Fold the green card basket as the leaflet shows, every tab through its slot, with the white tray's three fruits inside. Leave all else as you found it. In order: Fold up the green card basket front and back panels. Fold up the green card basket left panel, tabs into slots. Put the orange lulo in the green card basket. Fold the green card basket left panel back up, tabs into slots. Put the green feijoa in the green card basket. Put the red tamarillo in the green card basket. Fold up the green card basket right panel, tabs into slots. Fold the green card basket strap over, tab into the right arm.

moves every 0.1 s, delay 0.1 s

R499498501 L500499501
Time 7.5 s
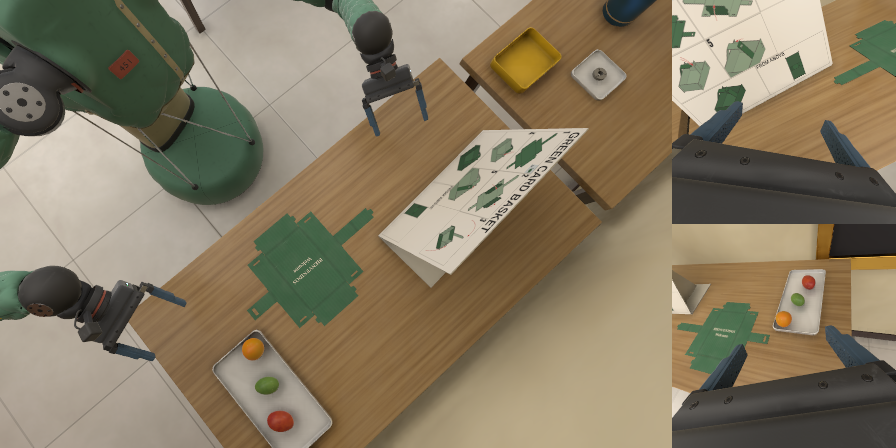C581 R417699224572559463455499411110e251665237 L541715343538555426410539482110e500763480

R499497501 L499497501
R500494501e504500496 L499494501e500497498
R500490501e505495496 L500491502e499493498
R499486502e504490496 L500487502e499488499
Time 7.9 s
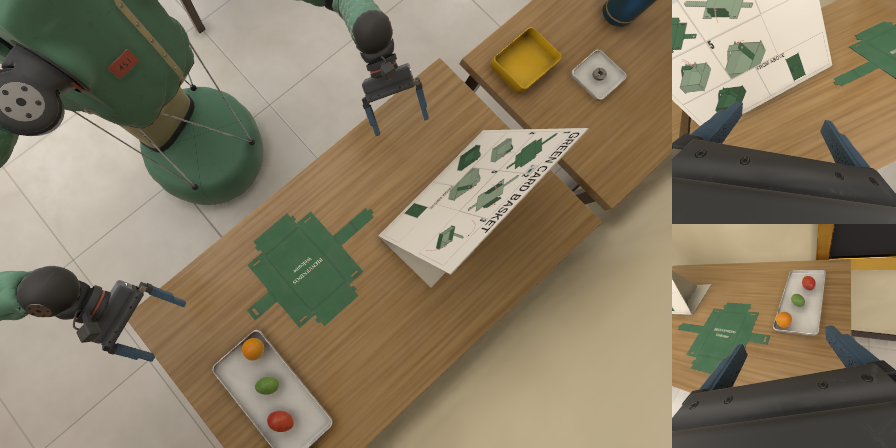C581 R417697224572559463455499411110e251663237 L541713343538555426410539483110e500761480

R499482502e504487496 L499483501e500484498
R499479501e504485496 L499479501e500481498
R500476501e504483496 L500476501e501479497
R500472501e505483496 L500473501e502478496
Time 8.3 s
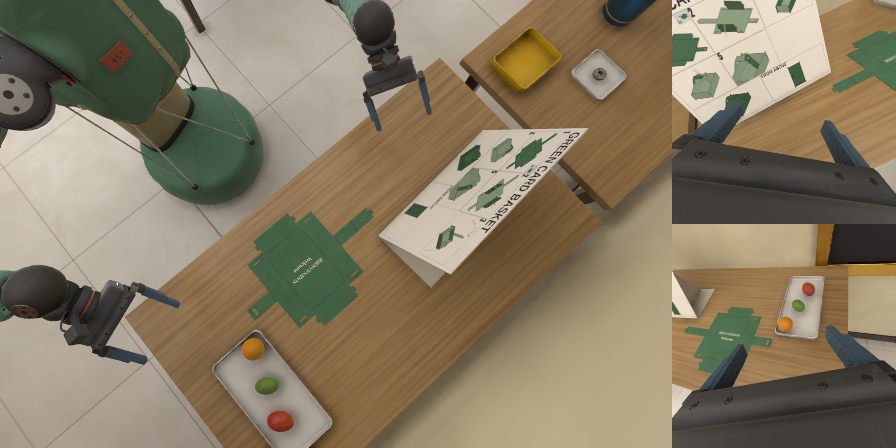C581 R417688224572559463455499411110e251655237 L541704343538555426410539483110e500753479

R499474501e504483496 L499474502e502479497
R499477501e504483496 L499477502e501480498
R500479502e505484496 L500479501e500481498
R500478502e505484495 L500479501e500481497
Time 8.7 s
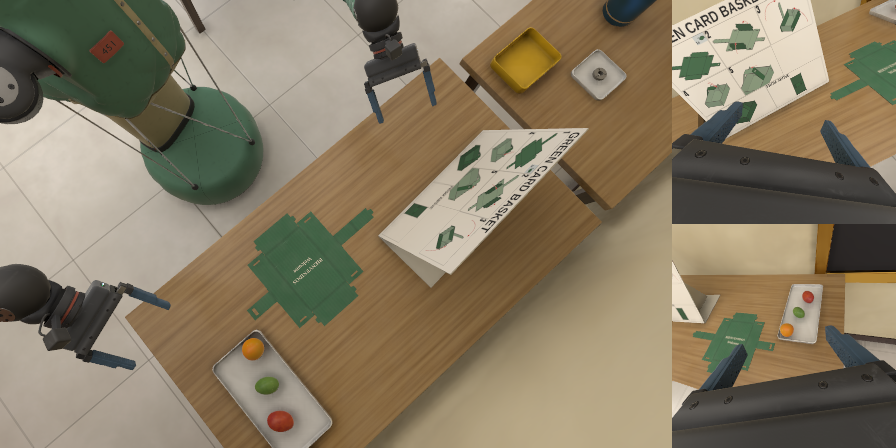C581 R417678224572559463455499411110e251646237 L541694343538556426410539483110e501743479

R500477501e504484496 L500478501e500480498
R499479501e504484496 L499479502e500481498
R499480502e504485496 L499480502e499482498
R499478502e505483496 L500478501e500481498
